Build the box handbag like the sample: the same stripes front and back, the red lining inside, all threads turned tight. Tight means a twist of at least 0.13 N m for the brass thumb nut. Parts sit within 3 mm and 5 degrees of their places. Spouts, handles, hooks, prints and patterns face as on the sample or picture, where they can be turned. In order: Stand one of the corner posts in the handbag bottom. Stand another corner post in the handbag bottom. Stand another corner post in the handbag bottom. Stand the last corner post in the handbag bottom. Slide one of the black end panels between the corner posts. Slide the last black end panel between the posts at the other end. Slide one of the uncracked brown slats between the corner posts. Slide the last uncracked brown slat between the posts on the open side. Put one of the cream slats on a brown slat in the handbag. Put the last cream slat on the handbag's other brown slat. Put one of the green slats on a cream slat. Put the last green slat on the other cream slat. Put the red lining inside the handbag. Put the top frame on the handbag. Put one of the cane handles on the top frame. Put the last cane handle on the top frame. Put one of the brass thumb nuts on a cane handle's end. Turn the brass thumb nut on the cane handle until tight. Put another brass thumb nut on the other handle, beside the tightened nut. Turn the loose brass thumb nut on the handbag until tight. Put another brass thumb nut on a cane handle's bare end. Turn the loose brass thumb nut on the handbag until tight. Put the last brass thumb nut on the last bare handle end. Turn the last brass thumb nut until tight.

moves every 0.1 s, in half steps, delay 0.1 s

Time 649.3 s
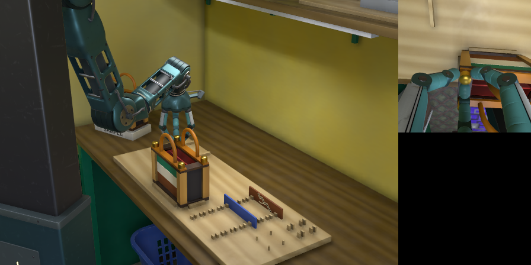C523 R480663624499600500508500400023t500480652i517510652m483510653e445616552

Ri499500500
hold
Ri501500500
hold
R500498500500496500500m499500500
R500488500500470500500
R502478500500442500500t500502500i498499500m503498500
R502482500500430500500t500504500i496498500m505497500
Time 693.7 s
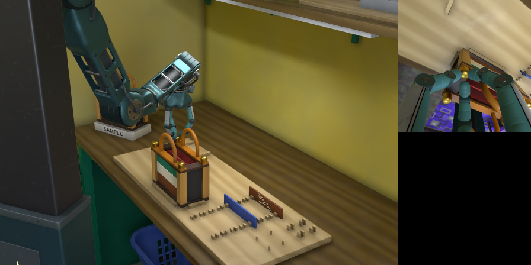C523 R480661623500600500568499427013t500485653i513508652m487507652e453611560

R500510502500480502500
R500510500500566500500
R500508498500610498500
R500506498500620498500i500500501m501500501
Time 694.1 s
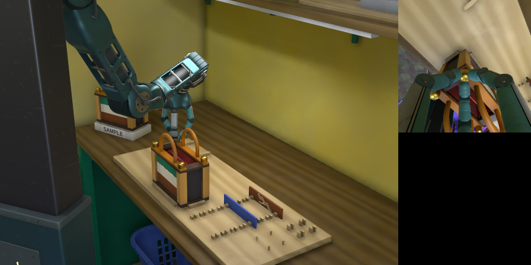C523 R480662624500600499567500426013t500485652i513507652m487508652e451613558

R500502498500622500500
R502498500502606500500i498499500
R502492501502524500500
R502490500502436500500i497498499
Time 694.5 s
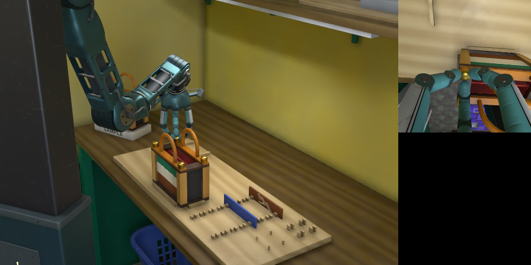C523 R480662624499600499498499400015t500485653i514508653m487508653e445616553

R502492500500392500500m500500499
R502498500500384500500i499499499
R500504502502382500500
R501508504502398501500i501500500
